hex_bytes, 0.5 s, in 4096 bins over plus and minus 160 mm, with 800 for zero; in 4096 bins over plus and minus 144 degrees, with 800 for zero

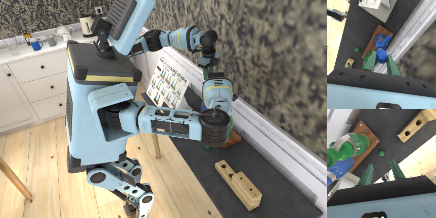R 168 720 839, 0 100 0, -16 0 -99, 48. L 175 623 1070, 0 100 1, 75 0 66, 29. Base. Camera 941, -7 61 79, 99 11 0

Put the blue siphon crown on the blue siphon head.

6F55CD8A48078C67B33247A27DF96E800800800FFF800800800
